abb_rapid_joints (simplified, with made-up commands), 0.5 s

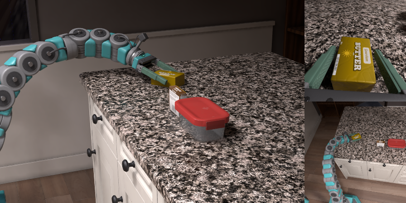R joints -7 9 -5 14 -57 23 -105, 737 -107 936, 56 -76 -34, -80 -60 0, 80. Torso joints 209. Camera 167 -1603 1409, 30 90 -33, 95 -33 -3
MoveAbsJ [-7.0,8.8,-4.8,14.2,-57.3,23.3,-105.2], v10, fine, tool0;
g_MoveTo 80.0;
Set_torso [209.0];

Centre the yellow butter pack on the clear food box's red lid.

g_MoveTo 57.2;
